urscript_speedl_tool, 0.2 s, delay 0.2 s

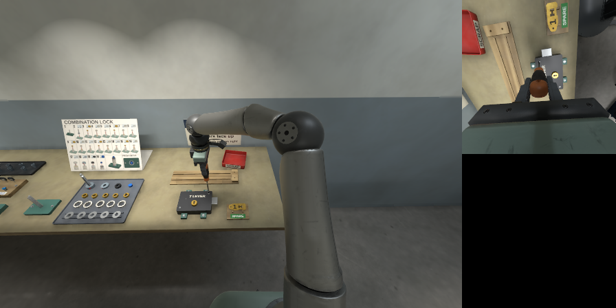R -114 541 526, 2 100 0, -4 0 -100, 31. Camera 749, 0 65 76, 100 0 0

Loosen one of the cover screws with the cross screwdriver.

speedl(in_tool([0.001, 0.005, 0.000, 0.03, -0.01, -2.19]), a=5)
rq_move(202)
